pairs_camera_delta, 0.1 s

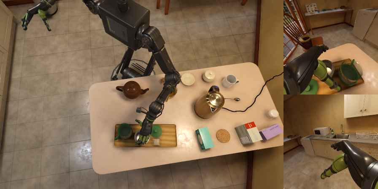R -574 -363 989, -5 95 32, -93 7 -35, 96, tips 15 -12 123, 21 106 124, 4 106 125, -13 107 122, -28 104 102. L -33 241 1156, -54 35 76, -5 -92 39, 96, tips 15 27 114, 21 -121 115, 4 -121 116, -13 -122 112, -28 -118 92. Base. Camera 1335, -1 -35 -94

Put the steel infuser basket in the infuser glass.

R: position x=+0 y=+0 z=+0 rotation rx=+0.0 ry=+0.0 rz=+0.0 | L: position x=+39 y=+10 z=-5 rotation rx=-0.7 ry=+0.5 rz=-3.1 thumb thumb_x=+0 thumb_y=+0 thumb_z=+0 index index_x=+0 index_y=-1 index_z=+0 middle middle_x=+0 middle_y=+0 middle_z=+1 ring ring_x=+0 ring_y=+0 ring_z=+0 little little_x=+0 little_y=+0 little_z=+0 | base forward=+0 left=+0 turn_left=+0.0
